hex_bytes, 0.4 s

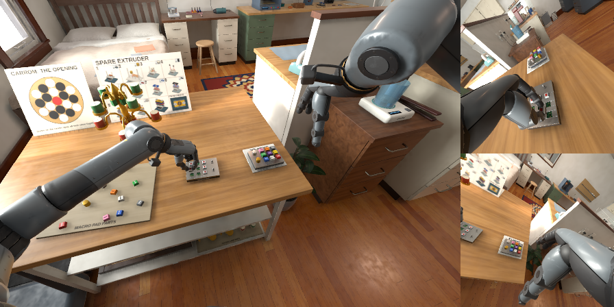R 183 263 351, 0 100 0, 7 0 100, 96, tips 17 -13 122, 29 106 124, 6 107 125, -18 107 121. L -151 542 456, 4 100 0, -86 4 -50, 1, tips 16 -33 123, 24 -57 125, 6 -44 72, -13 -40 64. Camera 1405, 0 72 69, 100 0 0

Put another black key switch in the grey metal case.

8038018008008007FF0008008008008008008008008008008008008008037EF8617F880480FFFF800800800800800800800800800800800800
